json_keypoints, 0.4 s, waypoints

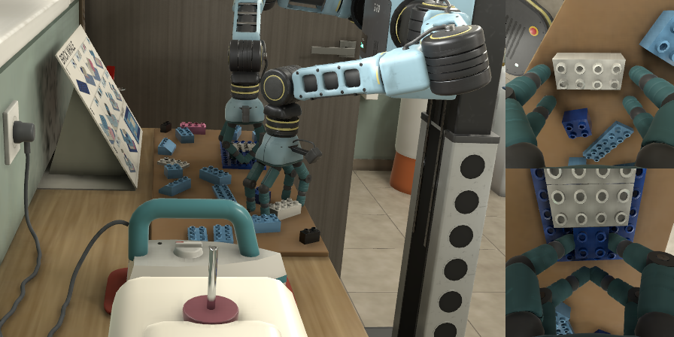R 394 62 35, -4 -1 -100, -100 5 4, 24, tips 18 -19 130, 19 22 131, -19 5 126, -19 -5 126. L 362 320 29, 0 -1 -100, 79 61 0, 76, tips 18 46 131, 19 -46 131, -19 -46 131, -19 46 131. Base. Camera 583 1559 506, -13 -94 -31, -99 12 6
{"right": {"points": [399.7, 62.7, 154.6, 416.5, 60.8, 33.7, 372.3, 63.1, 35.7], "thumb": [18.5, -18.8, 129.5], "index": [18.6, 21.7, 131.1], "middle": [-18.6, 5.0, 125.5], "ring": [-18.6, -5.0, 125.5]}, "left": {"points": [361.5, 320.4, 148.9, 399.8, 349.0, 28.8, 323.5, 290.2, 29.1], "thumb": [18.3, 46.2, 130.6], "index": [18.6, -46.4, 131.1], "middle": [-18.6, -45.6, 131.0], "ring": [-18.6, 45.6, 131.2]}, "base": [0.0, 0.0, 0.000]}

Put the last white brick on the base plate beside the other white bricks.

{"right": {"points": [399.1, 62.5, 154.2, 409.3, 61.8, 33.7, 378.4, 63.4, 35.0], "thumb": [18.5, -17.9, 129.6], "index": [18.6, 22.7, 131.1], "middle": [-18.6, 6.0, 125.5], "ring": [-18.6, -4.0, 125.5]}, "left": {"points": [361.2, 320.4, 149.6, 389.9, 341.6, 29.5, 332.9, 297.6, 29.7], "thumb": [18.3, 33.2, 131.6], "index": [18.6, -34.4, 131.1], "middle": [-18.6, -33.6, 131.0], "ring": [-18.6, 33.6, 131.2]}, "base": [0.1, -0.1, 0.000]}
